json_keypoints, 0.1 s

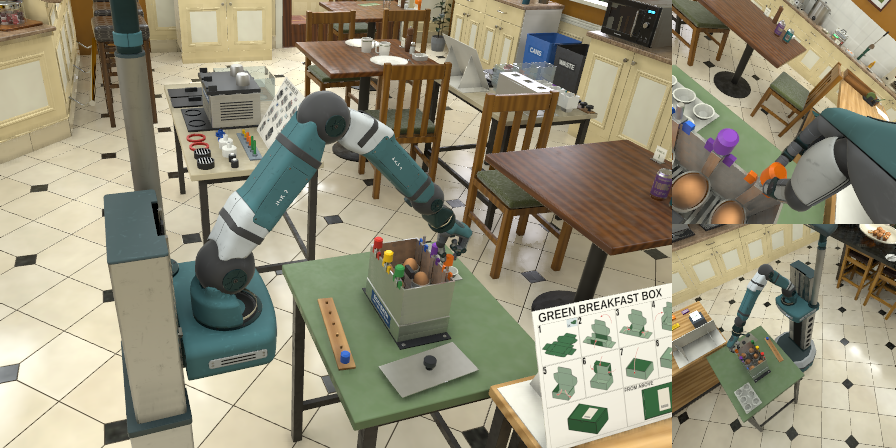R 647 110 221, 0 10 -99, 100 2 0, 8, tips 15 30 124, 15 61 125, 7 44 63. Base. Camera -90 -942 1033, 32 80 -51, 94 -34 5
{"arm": {"points": [646.5, 97.7, 340.8, 632.9, 109.8, 221.4, 660.9, 110.3, 221.5], "thumb": [15.1, 29.8, 124.1], "index": [15.4, 61.2, 125.2], "middle": [6.9, 44.4, 63.4]}, "base": [0.0, 0.0, 0.000]}

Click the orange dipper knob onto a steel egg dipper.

{"arm": {"points": [646.4, 97.8, 331.0, 636.8, 110.0, 211.6, 656.8, 110.3, 211.7], "thumb": [19.8, 68.3, 105.3], "index": [23.2, 24.9, 104.5], "middle": [6.9, 44.4, 63.3]}, "base": [0.2, 0.0, 0.000]}
